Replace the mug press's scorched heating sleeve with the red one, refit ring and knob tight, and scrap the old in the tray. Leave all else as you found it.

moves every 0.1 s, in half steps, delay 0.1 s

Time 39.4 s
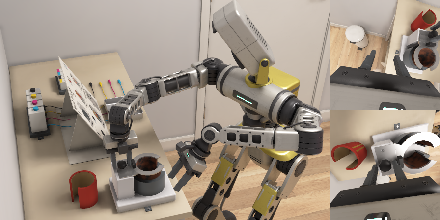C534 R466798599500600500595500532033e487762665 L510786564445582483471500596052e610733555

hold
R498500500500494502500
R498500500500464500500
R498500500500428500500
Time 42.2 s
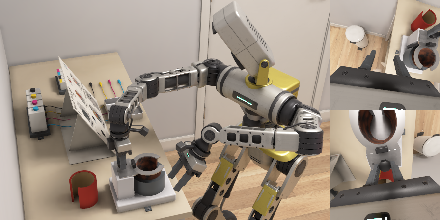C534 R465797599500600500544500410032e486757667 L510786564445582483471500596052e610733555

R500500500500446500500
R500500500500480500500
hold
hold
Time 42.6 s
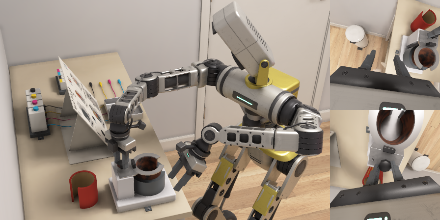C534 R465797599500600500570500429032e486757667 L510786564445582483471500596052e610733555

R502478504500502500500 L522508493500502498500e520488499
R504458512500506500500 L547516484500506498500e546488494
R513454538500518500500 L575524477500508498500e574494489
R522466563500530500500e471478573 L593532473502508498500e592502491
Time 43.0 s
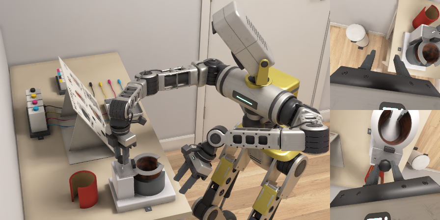C534 R466791601500600500568500427033e486754668 L517788562445582485474500597052e615732555

R527486579500536500500e467478591 L601536470502510496500e600504497
R529502581500538498500 L603536470500510496500e600510501
R527524575502538498500 L603536468500510496500e600518505
R522542569502538498500 L601536468500508498500e604540506
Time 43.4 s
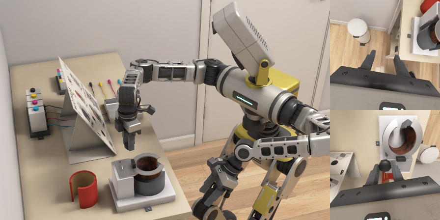C534 R472789617499600499547500412032e480751685 L539796556446583489481500598052e635733553

R522554565500538498500 L597536467500504502500
R522558563500538498500 L589536467496498510500
R522558563500538500500 L565532472493492520500
R522558563502538500500 L541526477491486526500
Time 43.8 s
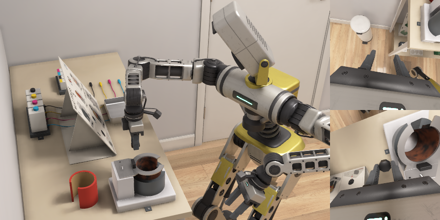C534 R476801631500600500520500402032e477757700 L558803549441580488482501598052e659745556

R522558563500536498500 L525520481489482530500
R522558563500536498500 L519516483489480532500
R522556563500538500500 L517514483489480532500
R520556561500536500500 L515512483489480530500
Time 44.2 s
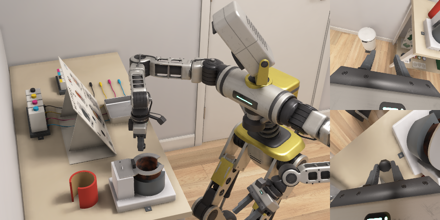C534 R481813645500600500493500400032e478762715 L564807545427563474469503595052e674762564

R518556553500532500500 L510508488489480530500e531562537
R516554543502526500500 L502506492491482530500e519578537
R509544526502514500500 L482496505495488520500
R504534510500506500500 L468488513496494508500
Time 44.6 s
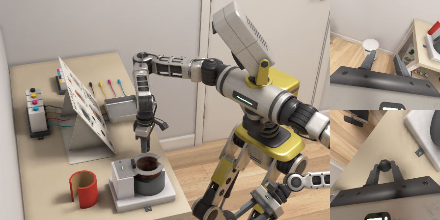C534 R485825655500600500472500404032e481766726 L565809543420544460456500590052e681776572

R500528502 L465484515498496502500e467520475
R500526500 L465484517e463548485
R500522500 L457480524502500496500e448574488
R500518500 L447478528504502492500e427584484
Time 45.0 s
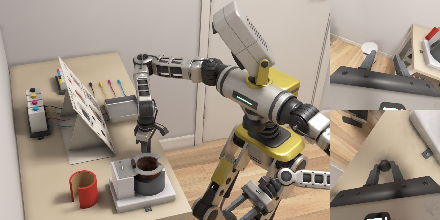C534 R485831656500600500470500405032e481768727 L557806547420543458453501588052e674783568

R500514500 L443476532506504490500e411578481
R500508500 L435470536506506490500
R500502500500500500522 L423464543506506488500
L414460547508506486500
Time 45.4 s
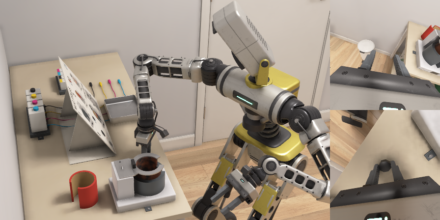C534 R485833656500600500470500405032e481769727 L544800554422550462456501590052e656799564

L410458551507506484500
L412456551507506484500
L412456551507506484500
L412460553507506484500
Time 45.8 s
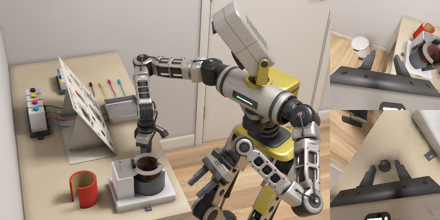C534 R485833656500600500470500405054e481769727 L525792565428561468460501592052e622802559

L412464557507508484500e378442508
L412472561508508486500e396430510
R500500500 L414482565506506486500e408426515
L418496573506504486500e413444533
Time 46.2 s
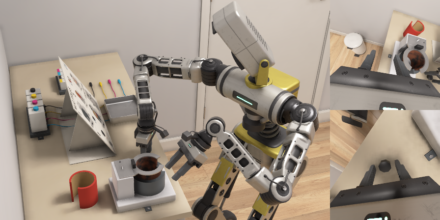C534 R485833656500600500470500405054e481769727 L506785577434571475465500594052e595790561

L421506577506504488500
L425516581506506488500
L429522581506506488500
L440522572506504490500
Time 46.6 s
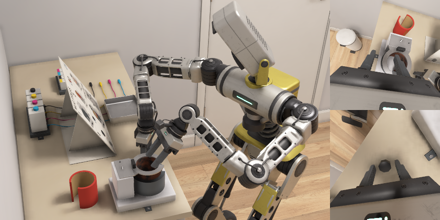C534 R485833656500600500470500405054e481769727 L489787594442579480469501595052e576781570

L456516554504502494500
L473510531504502498500
L486504512
hold
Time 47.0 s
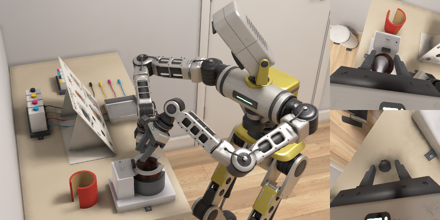C534 R485833656500600500470500404054e481769727 L481789604445582483470500595052e567777580

L500502502500500500500
L500502500
hold
hold
R500498500 L498502500
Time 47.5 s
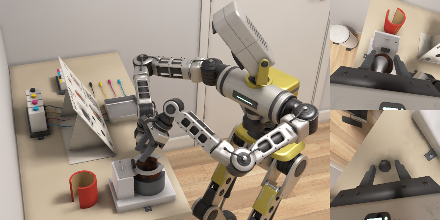C534 R485833656500600500470500405054e481769727 L481790604445582483470500595052e567777581

R500488500 L492512498
R500474500 L484526497
R500458500 L480534495
R498450500 L478532495500502500500
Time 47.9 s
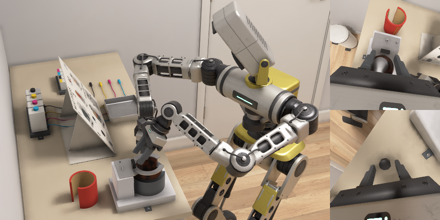C534 R485829656500600500470500404054e481768727 L478793604445582483470500595052e566778582

R500456500 L482528495
R500468500500504500500 L486522494500500500460
R500482500500530500500 L492514498500500500460
R500494500500560500500 L496504500500500500469
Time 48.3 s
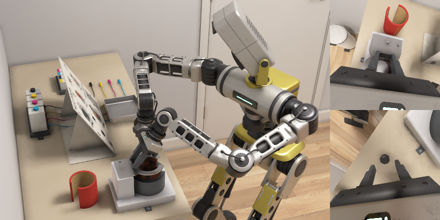C534 R485821656499600500467500406054e481766728 L475798603445582483471500596029e566780583

R500502500500580498500 L498504500
R500502498500586500500
R498500498500584500500
R500500500500572500500
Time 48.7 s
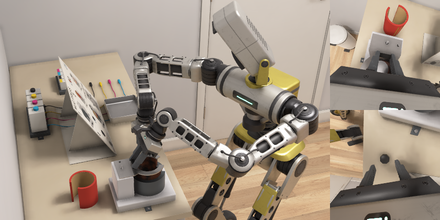C534 R485821656500600500421500439054e481766728 L475798603445582483471500596029e566780583

R500500502500544500500
R500502500500516500500
hold
hold
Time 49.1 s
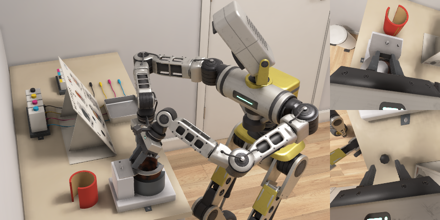C534 R485821656500600500407500463054e481766728 L475798603445582483471500596029e566780583

R498500500 L498486500
R498498498500502500478 L500466500
R500492492496508500500 L506450494
R499484482492514502500 L517452481
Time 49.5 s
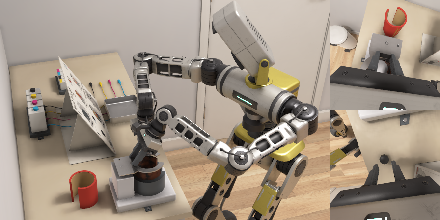C534 R485820655500600500407500464032e481767728 L475794603446582484471500596029e565778583

R499476472488522502500 L541466459e525504465
R499470462484528503500 L560482440
R499468460482532503500 L572492429
R497466460482534505500 L574494427
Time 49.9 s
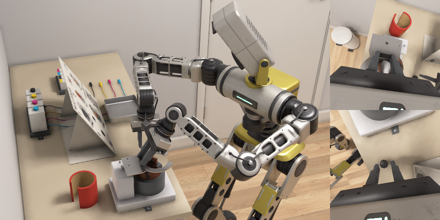C534 R485815649497600490402496481032e481766726 L485788593445582483471500596029e570778576

R497466460482534505500 L576494427
R497466458482532505500 L575496425
R497466458482532503500e494488486 L574494427
R497466460482532503500 L570496432
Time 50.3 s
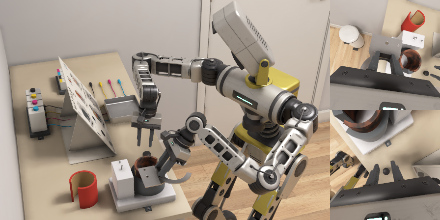C534 R484808640491597479401492506032e480765723 L500787577445582483471500596029e584781564

R495466462482534505500 L556496444
R495466460482534505500 L541496461
R495470460482532503500 L521498479
R495474458482532503500
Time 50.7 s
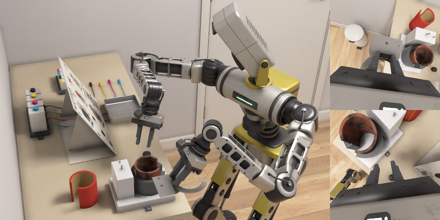C534 R483801632482594470406492532032e478762719 L511786567445582483471500596029e596783557

R494476456482534505500
R494480456482534505500
R494484454482532505500
R494486456482530503500
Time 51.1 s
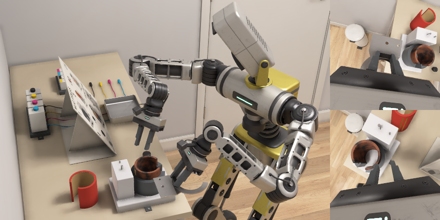C534 R482796622471589464416495555032e477762711 L511786566445582483471500596029e597783557

R497490464486524502500
R497496474490518502500
R498500486
R500500496498504500500
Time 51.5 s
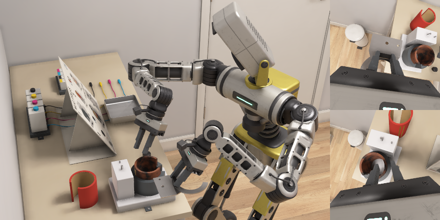C534 R481794615463585461427500568032e477762704 L511786566445582483471500596029e597783557

hold
hold
hold
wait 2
R494520492
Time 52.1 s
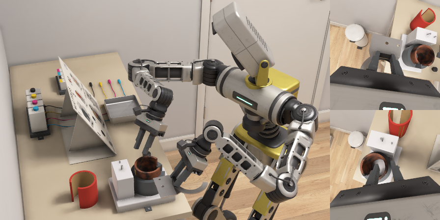C534 R481794615463584461427500569032e477762703 L511786567445582483471500596029e597783557

R488538488
R490546488
R494542492
R496538494
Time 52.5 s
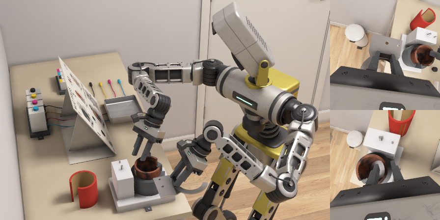C534 R479801613463584461427500568032e477765702 L511786567445582483471500596029e597783557

R496532498
R498520498
hold
hold
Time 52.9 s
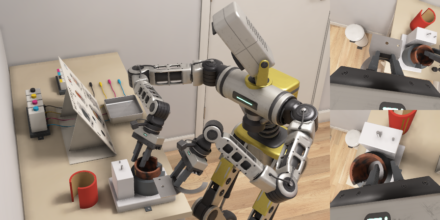C534 R478807612463584461427500569032e477768702 L511786567445582483471500596029e597783557

R502500500500500500468
hold
hold
hold
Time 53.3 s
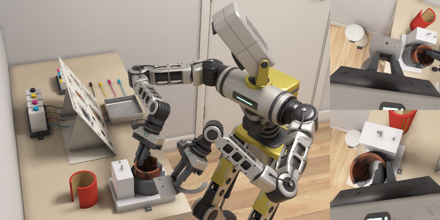C534 R479807612463584461427500568009e477768702 L511786567445582483471500596029e597783557

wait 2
R498484500
R498464500e498476502
R500438500
R500422500
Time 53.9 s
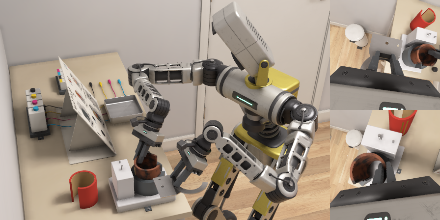C534 R479802613463585461427500568009e477766702 L511786567445582483471500596029e597783557

R500414502
R498414510
R493430538498506500500
R488454570498512500500
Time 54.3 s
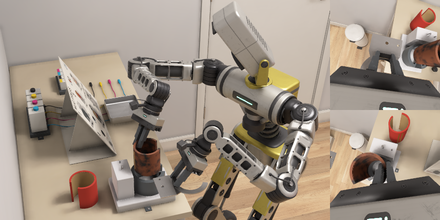C534 R478785614463584461427500569009e477758701 L511786566445582483471500596029e597783557

R483480595500516500500
R482498605500520500500
R480508609500520500500
R480510611500520500500
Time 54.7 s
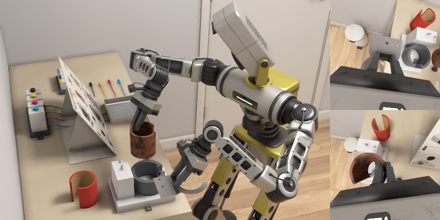C534 R475781634458584466437500577009e478757717 L511786566445582484471500596029e597783557

R482510611500518500500
R482508609500518500500
R482506609500520498500
R482508611500520498500
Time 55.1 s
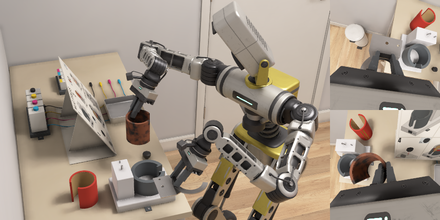C534 R471783658454584471448500585009e486759739 L511786567445582484471500596029e597783557

R482508611500520500500
R482508609500520500500
R482508609500518500500e589506577
R482508609500518500500e592512567
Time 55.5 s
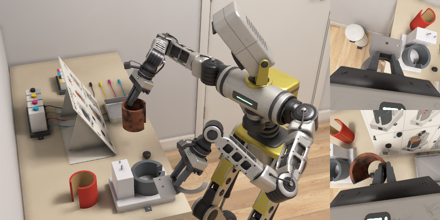C534 R466785681450584479461500592009e502760759 L511786567445582484471500596029e597783557

R482506609500520500500
R482506611500520500500
R482506611500518500500
R482506611500518500500e581510525
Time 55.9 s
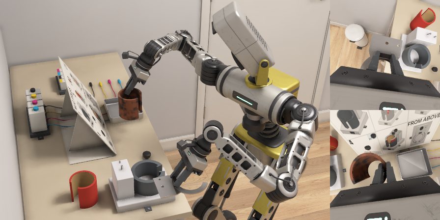C534 R462787705448584486474500596009e523762772 L511786567445582484471500596029e597783557

R482508609500520500500e573512520
R482508609500520500500e565512514
R482506611500520500500e556514510
R484510607500518500500
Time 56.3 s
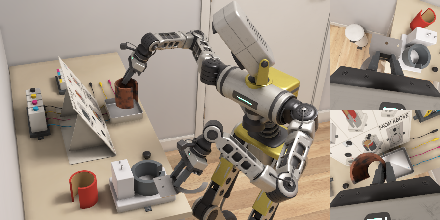C534 R458789728447584493487500599009e539764776 L511786567445582483471500596029e597783557

R485528593500516500500
R488546572500514502500
R494552544
R499544516e516510499
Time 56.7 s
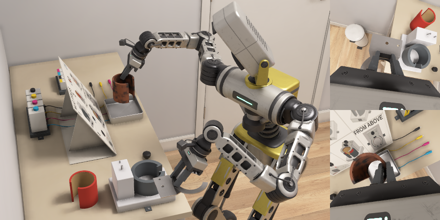C534 R455796747446584499499500600009e548766777 L511786567445582483471500596029e597783557

R500526502500500500500e506508500
R502510498e498506498
hold
hold
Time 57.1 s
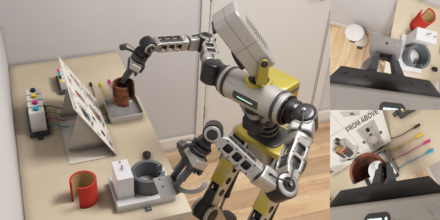C534 R455801747446584499499500600009e550768777 L511786567445582483471500596029e597783557

R500500500
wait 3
R500518500
R500540500
R500552500
